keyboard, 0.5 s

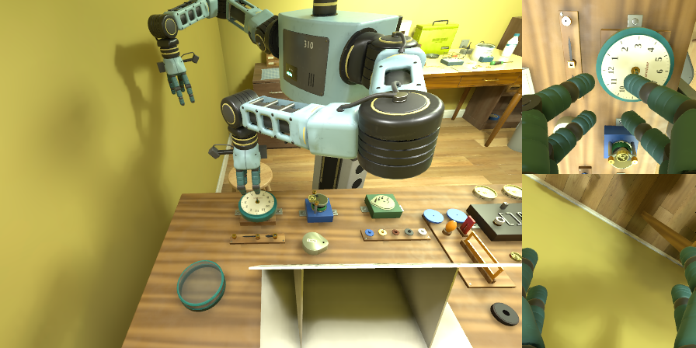R -316 326 879, 0 100 0, 49 0 -87, 112, tips 19 -66 131, 19 66 131, -19 66 131, -19 -66 131. L -56 436 480, 0 100 0, 1 0 100, 23, tips 19 19 131, 19 -19 131, -19 -19 131, -19 19 131. Base. Camera 1444, -4 64 77, 100 6 0

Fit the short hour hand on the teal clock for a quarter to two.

R> a1 L> d19 f27 s16
